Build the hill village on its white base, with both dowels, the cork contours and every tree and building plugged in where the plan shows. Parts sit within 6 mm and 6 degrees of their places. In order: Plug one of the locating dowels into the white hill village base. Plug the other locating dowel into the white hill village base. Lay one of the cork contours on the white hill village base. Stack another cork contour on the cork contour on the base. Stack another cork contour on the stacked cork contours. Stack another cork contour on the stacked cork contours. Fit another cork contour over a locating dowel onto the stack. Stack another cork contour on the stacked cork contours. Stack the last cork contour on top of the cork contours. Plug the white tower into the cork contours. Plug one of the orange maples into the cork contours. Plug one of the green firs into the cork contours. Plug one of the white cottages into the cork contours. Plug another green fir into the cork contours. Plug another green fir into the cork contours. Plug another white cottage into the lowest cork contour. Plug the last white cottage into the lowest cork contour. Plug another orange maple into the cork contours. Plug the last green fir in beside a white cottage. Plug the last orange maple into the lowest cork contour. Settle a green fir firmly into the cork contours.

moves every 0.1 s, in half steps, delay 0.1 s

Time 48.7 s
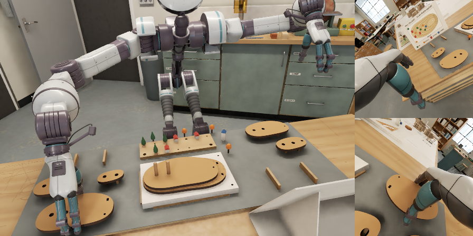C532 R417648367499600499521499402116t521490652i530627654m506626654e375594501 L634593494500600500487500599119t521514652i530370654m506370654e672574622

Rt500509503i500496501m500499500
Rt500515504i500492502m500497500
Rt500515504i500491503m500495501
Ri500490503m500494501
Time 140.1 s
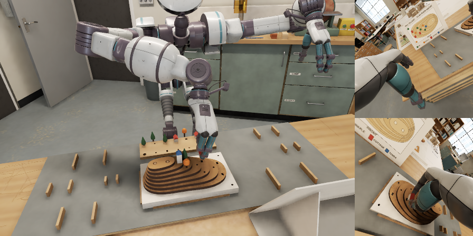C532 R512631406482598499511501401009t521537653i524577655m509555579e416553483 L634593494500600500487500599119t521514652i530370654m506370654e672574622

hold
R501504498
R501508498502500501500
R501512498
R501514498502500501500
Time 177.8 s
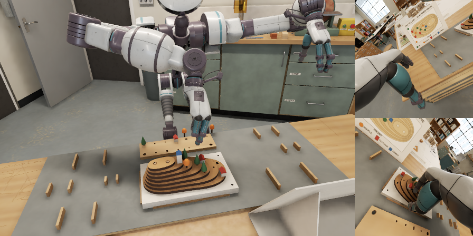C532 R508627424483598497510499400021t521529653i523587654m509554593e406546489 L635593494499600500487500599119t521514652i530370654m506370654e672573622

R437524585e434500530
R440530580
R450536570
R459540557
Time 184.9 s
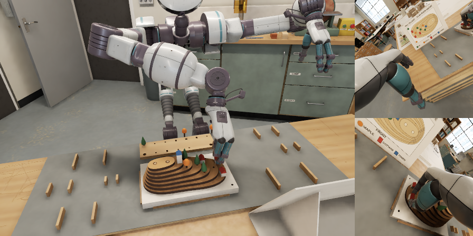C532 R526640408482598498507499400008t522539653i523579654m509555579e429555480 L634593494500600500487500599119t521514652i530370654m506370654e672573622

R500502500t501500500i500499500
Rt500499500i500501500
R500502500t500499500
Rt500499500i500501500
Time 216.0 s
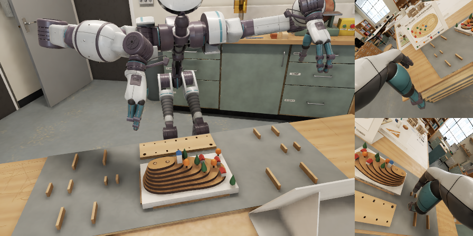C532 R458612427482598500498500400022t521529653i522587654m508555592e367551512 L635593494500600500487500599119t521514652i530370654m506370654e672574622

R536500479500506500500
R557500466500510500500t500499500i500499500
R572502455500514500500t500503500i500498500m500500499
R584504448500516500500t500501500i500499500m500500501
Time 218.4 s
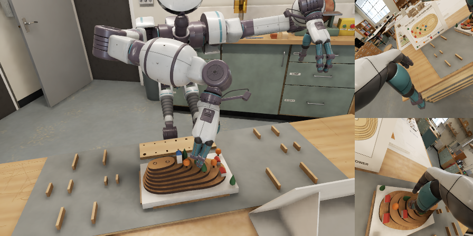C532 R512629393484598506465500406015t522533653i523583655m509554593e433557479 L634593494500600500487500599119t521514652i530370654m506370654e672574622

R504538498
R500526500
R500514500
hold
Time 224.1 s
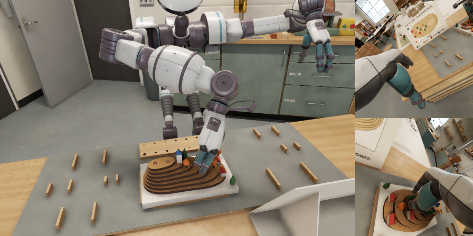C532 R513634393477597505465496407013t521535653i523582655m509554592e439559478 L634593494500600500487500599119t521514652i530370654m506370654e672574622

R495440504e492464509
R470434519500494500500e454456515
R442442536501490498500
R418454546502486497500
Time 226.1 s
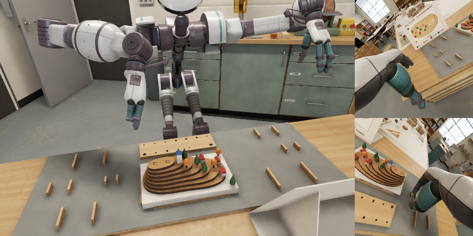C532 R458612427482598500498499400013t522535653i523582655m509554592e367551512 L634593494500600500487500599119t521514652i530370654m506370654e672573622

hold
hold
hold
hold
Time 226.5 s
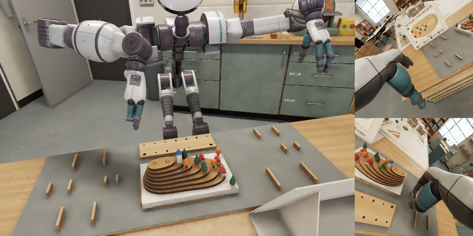C532 R458612427482598499499499400013t522535653i523582655m509554592e367551512 L634593494500600500487500599119t521514652i530370654m506370654e672574622

hold
hold
hold
hold
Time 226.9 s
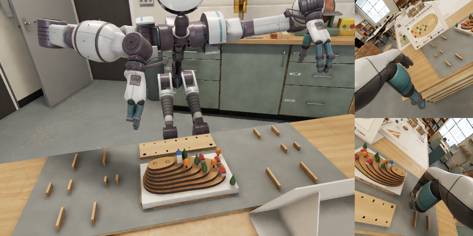C532 R458612427482598499499499400013t522535653i523582655m509554592e367551512 L634593494500600500487500599119t521514652i530370654m506370654e672574622

hold
hold
hold
hold
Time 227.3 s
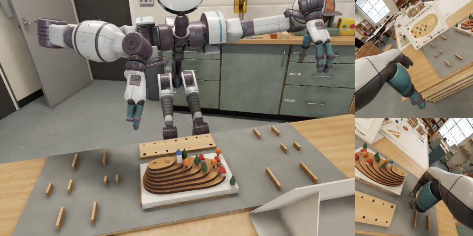C532 R458612427482598499499499400013t522535653i523582655m509554592e367551512 L634593494500600500487500599119t521514652i530370654m506370654e672574622

done
